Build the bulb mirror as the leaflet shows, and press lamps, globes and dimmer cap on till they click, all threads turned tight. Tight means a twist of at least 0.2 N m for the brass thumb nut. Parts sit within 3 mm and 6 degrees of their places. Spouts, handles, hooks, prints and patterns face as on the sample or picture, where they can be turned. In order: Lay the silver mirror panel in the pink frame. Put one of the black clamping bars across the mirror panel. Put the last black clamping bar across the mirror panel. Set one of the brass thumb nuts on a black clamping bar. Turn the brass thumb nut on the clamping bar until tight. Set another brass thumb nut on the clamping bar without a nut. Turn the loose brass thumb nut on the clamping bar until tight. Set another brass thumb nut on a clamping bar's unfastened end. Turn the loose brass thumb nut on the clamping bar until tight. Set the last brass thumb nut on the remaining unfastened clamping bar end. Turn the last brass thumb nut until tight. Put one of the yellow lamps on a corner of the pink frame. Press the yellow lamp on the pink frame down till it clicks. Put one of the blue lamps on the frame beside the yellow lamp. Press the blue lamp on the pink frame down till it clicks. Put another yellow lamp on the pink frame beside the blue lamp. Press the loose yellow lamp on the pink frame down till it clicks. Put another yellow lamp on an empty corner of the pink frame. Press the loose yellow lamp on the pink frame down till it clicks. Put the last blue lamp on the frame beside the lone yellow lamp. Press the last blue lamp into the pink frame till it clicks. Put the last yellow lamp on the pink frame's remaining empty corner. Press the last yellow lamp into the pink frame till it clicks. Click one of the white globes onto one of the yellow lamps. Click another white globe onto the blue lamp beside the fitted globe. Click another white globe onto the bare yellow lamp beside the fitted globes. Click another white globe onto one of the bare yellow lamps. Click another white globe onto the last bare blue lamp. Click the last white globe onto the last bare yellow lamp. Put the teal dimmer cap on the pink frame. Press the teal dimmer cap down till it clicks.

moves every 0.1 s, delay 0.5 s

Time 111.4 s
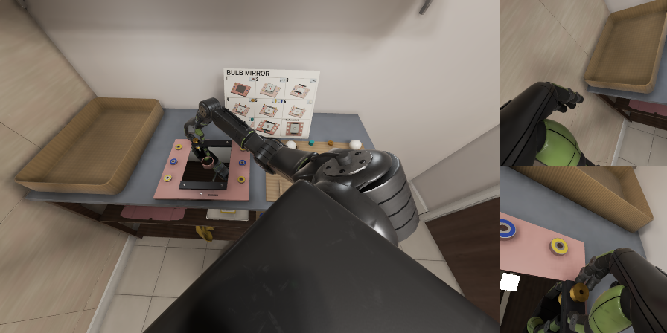C555 R440642390500600500409500542035t515523624i525574626m506572625r490540566l478539559e518600331 L378542261500600500569500428096t515512623i521394624m504394625r487393622l472396602e383530178 E456555

R512499486500499500500t505505500
R520499502t501501500
R519499518499499500500
R512500522t499498500i500502500m500498500
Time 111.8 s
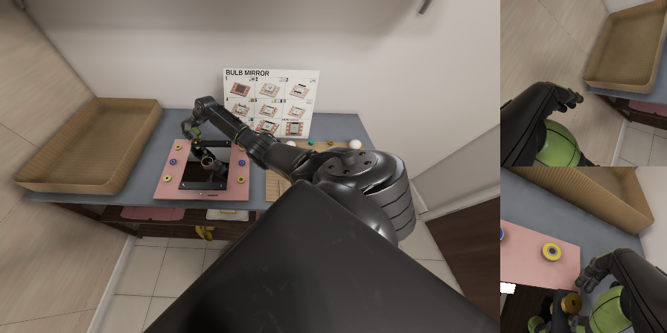C555 R435642391500600500409500541036t511520624i524570625m506570625r490540566l478539559e512597331 L378542261500600500569500428096t515512623i521394624m504394625r487393622l472396602e383530177 E456555

R499500510500499500500m500496499
R491499498
R492498495i499498500
R498498498i500499500
